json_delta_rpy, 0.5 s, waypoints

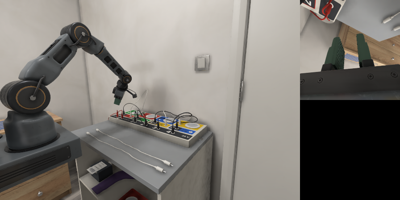R 542 149 961, -3 47 -88, -75 -59 -29, 26. Base. Camera -15 -639 1140, 74 65 -18, 66 -75 -3

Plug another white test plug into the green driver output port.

{"arm": {"position": {"x": -104.9, "y": 28.3, "z": 1.1}, "rotation": {"roll": 17.3, "pitch": 21.2, "yaw": -18.2}}}
